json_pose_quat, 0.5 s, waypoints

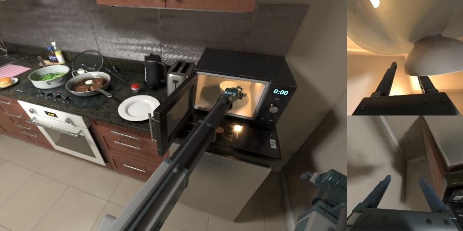R 536 -432 916, 51 -28 -82, 48 88 0, 80. L 1013 -104 1012, 86 -30 -41, 38 91 15, 48. Camera 42 26 1581, 71 24 -66, 32 -95 0
{"right": {"position": [0.536, -0.432, 0.916], "rotation": [0.295, 0.234, 0.923, -0.075], "gripper": 0.080}, "left": {"position": [1.013, -0.104, 1.012], "rotation": [0.540, 0.205, 0.815, -0.046], "gripper": 0.048}}

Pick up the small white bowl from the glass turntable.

{"left": {"position": [1.014, -0.103, 1.012], "gripper": 0.000}}
